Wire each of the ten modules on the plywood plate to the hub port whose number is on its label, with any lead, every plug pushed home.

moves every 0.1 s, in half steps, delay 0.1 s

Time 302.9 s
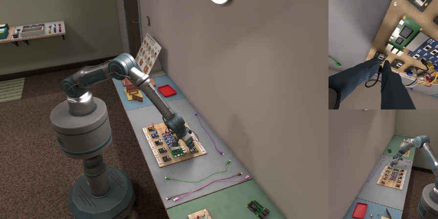C536 R528752508535589528446495584009e442632524

R497502501501500498500
R497496501
hold
hold
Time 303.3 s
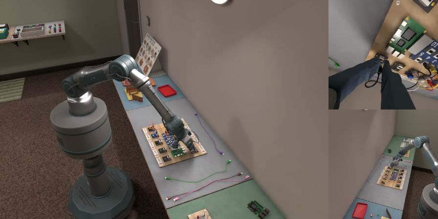C536 R528754508536589529445495584009e442633523

R496506499499502497500
R497516497499502496500
R496520499
R496516499
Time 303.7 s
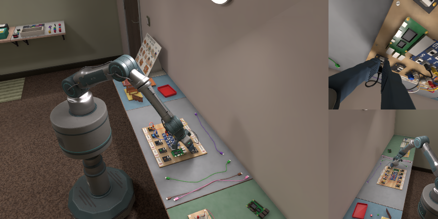C536 R528756508538588528446497584009e442634523

R497510501
R497508501
R498504499
R496502499
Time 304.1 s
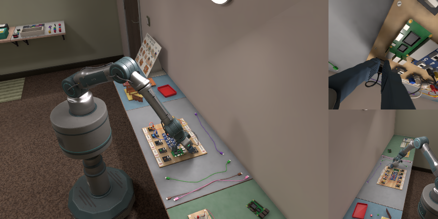C536 R528759508538588528446497584009e443636522

R497502501
R498502506500500500495
R499506504
R499510504
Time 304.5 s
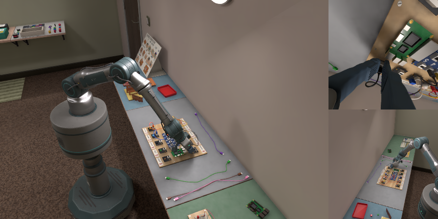C536 R528759508539588528446497584009e443636522

R499514502504500501500
R500518500508500503500
R502522501507500504500
R502522501
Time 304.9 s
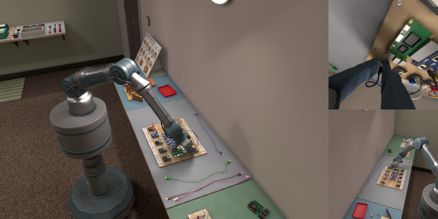C536 R528760508539587530446495584009e443638521

R502520501
hold
hold
R502522501
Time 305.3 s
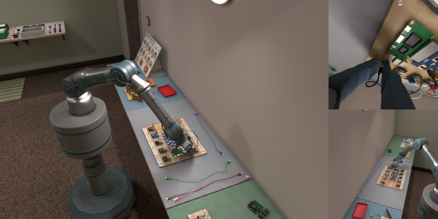C536 R528760508538587532445493583008e444640520

R504526501
R504530501
R504534501
R504536501
hold
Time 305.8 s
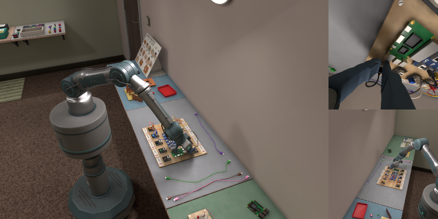C536 R528760508538586533445493583008e444640520

hold
R500516500493502502500
R498500499489502501510
R496496501489500501506
R496496501494500500500
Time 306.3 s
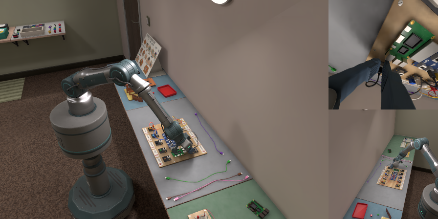C536 R528760508538587530446495584009e444638521

R497494501
R497492501
hold
hold
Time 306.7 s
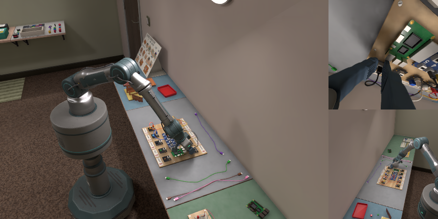C536 R528760508538588528446497584015e443637522

hold
R496496501500500500493
hold
R498496499
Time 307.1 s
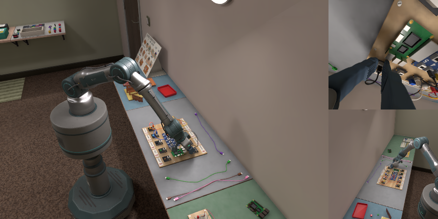C536 R528760508538588528446497584014e443636522

R498498499
hold
R498498499500500500497
hold
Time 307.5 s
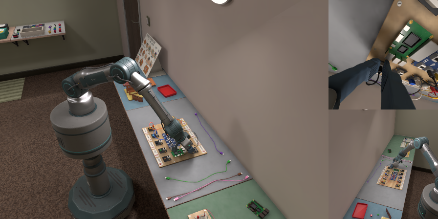C536 R528760508538588528446497584009e443636522

hold
R498500499501500498495
R500504500
R499508502502502501500
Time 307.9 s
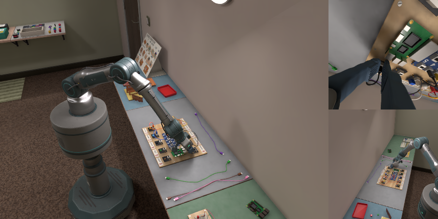C536 R528760508538588529445497584008e443637522

R499514502505502504500
R502518501507500504500
R502522501
R502520501
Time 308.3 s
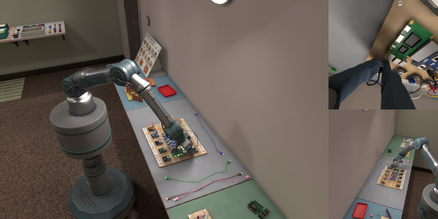C536 R528760508537587532445493583008e444639521

hold
hold
R499510502
R497500501499502502510
R497498503499502502509
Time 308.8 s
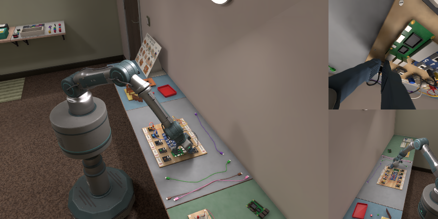C536 R529760508538587532445493583008e444640521

hold
hold
R496494501
R494488500
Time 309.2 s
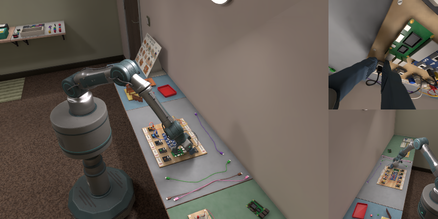C536 R528760508537587532446493584017e444639521

R490478499
R484464497
R480448496498498499505
R483434494491492501500
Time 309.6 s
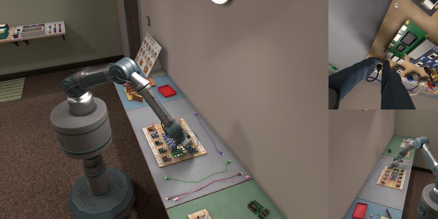C536 R527757508537587532446493584017e442635521

R491428497483484501500
R501428498476478502500
R508432501472474503500
R515440501470472502500
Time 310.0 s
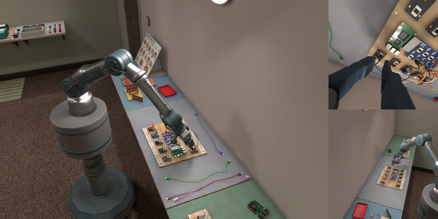C536 R525744507534590526438501579022e438625525

R520448503470472502500
R522456503470474502500
R526464504472474503500
R526468504472474503500
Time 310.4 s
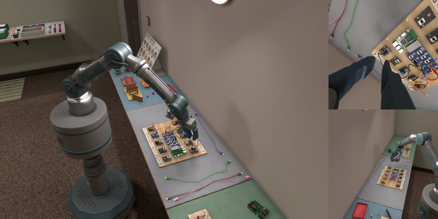C536 R529734508529595513424514564022e438620532

R528472505470472502500
R528476505470472502500
R528480505470472502500
R528484503470474502500
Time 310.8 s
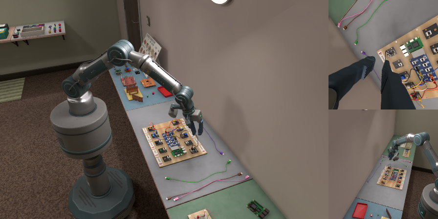C536 R535728509526597498414524544022e440620538

R530486504470474501500
R530488504470474501500
R528492503470472501500
R528494503470472502500
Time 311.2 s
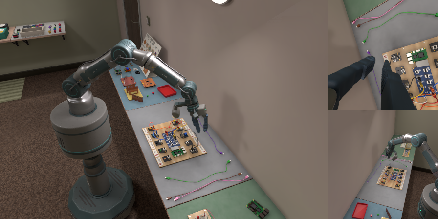C536 R542726509526595483407530522022e443622543

R527498501470472502500
R527500501470474502500
R527502501470474501500
R527504503470474501500
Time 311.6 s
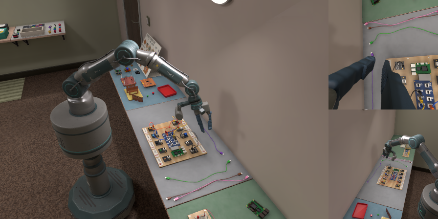C536 R548726509529591469405530497022e446625548

R525506500470472501500
R525510500470472502500
R524512498470474502500
R524514498470474501500
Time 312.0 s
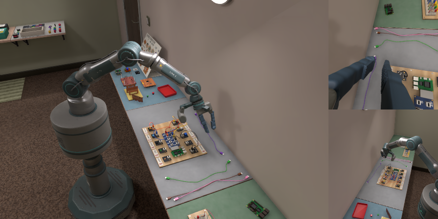C536 R554728510535583458407526473022e449628551

R524516498470472501500
R522522497470472502500
R522524497470474502500
R520526496470474501500
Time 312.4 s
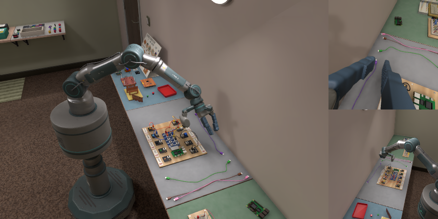C536 R559732509543574449414516452022e452633553

R521528494470472501500
R521534494470472501500
R522538492470472502500
R522542492470472502500
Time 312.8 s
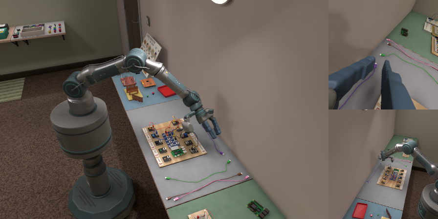C536 R564738508552564443424504435022e455639554

R521544488470472501500
R521548488473474499500
R519548487475478500500
R516544489478482501500
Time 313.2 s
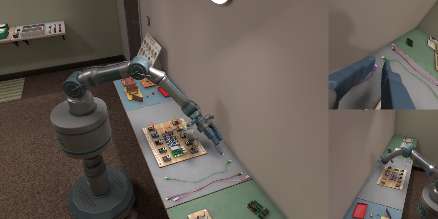C536 R569748506562553442438488422022e459650553

R512540489483484501500
R508528490487488500500
R504520493492492499500
R501508496
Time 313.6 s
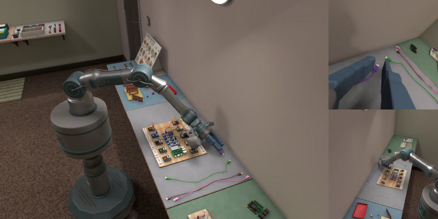C536 R572757504568547443447478418022e461660551

R498502499
hold
hold
R503504497500500500503
R508514494
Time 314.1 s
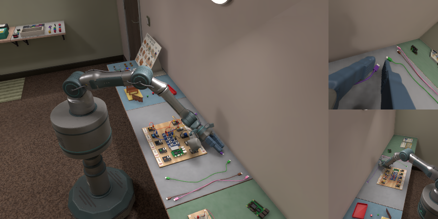C536 R573758503569546444448476418022e461662550

R508518494
R505512497501502498495
R502504501
R501502504500500500493
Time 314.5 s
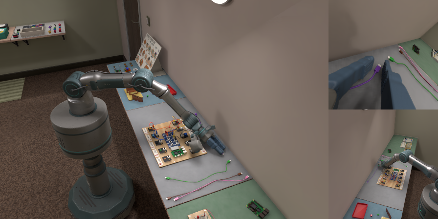C536 R575761503569546443448477418025e462666550

R503500505
R503498505
hold
hold
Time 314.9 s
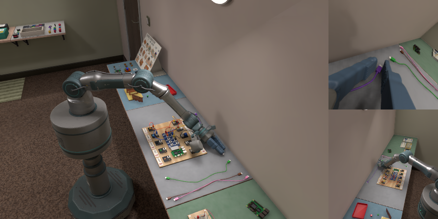C536 R576762503569546443448477418017e462668551

hold
R499498504
R500498506
R502500507
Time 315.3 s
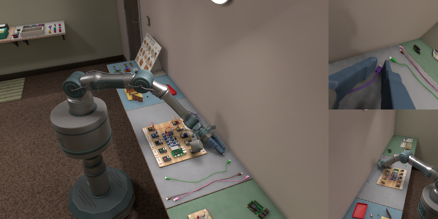C536 R576762503569546443448477418017e462668551

R503500505
R501502504
R499504502
R497506501
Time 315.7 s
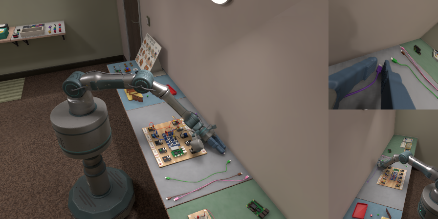C536 R577762505569546443448477418017e462669551

hold
R496506501498500499491
hold
hold
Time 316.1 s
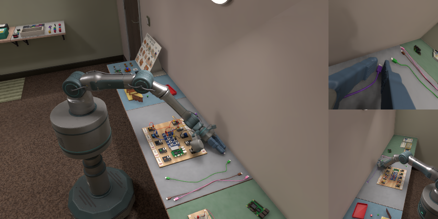C536 R577762505569545443448477418016e462669551

hold
hold
hold
R496500499502500501497
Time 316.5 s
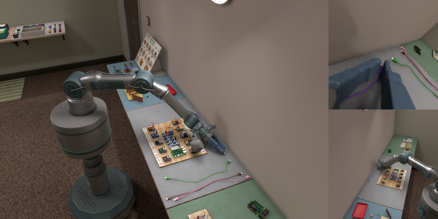C536 R577763505569545443448476418008e463670552

hold
R496496499
R499492497500500500506
R496486499
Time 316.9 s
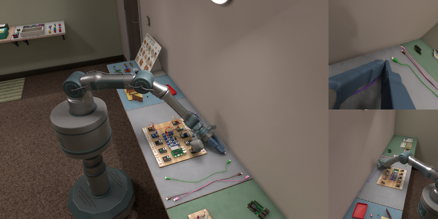C536 R577763505569546444448477418001e462669551

hold
hold
hold
R496496499500500500518
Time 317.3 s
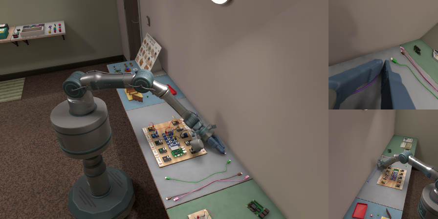C536 R577762505569546443448477418004e462668551

R497496497
R497496495
R498496493
hold
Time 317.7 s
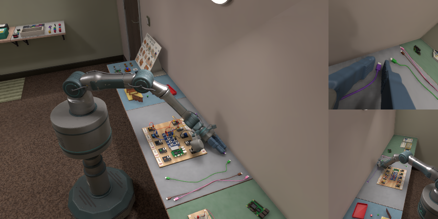C536 R577762504569546444448477418022e462668551

hold
hold
R501494503499500497493
R504492501499498496500
R506498502
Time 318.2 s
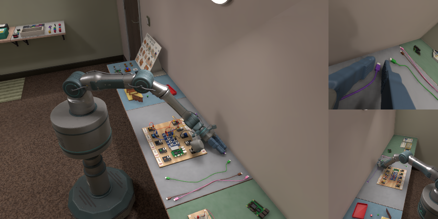C536 R577761504569545443448477418022e462668551

R503504499
R500506500
R498504499
R498502499
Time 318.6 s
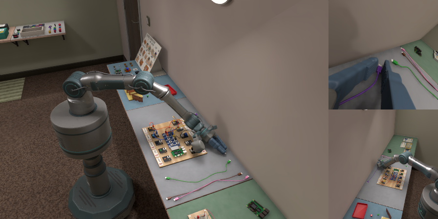C536 R579762504570544444448477417015e462670551

R498504499
hold
R496504499500502500493
hold
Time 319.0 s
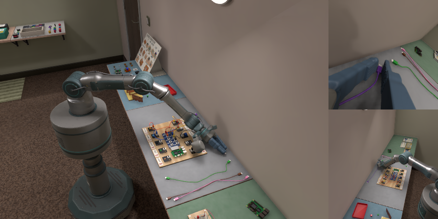C536 R579762504570544444448478417014e463671551

hold
hold
hold
R496500499
R496498499500500500497
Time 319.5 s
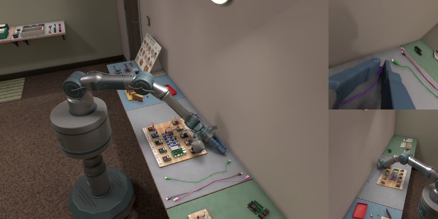C536 R579763504570544444448478418009e463671551

R496494499
R496486499
R491472503
R485462506
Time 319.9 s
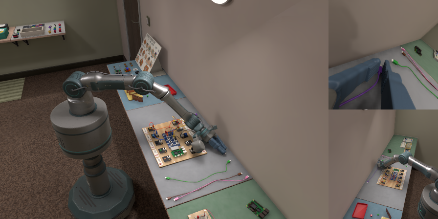C536 R579762504570544444448478418009e463670551

R487470506
hold
hold
hold
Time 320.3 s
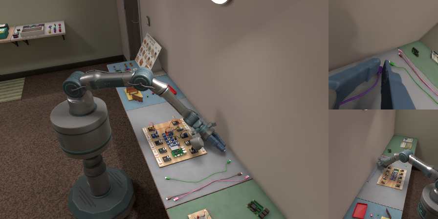C536 R577757505570544444448478418009e462665551

hold
R489480501
R483460501501502503500
R472438501505504504500
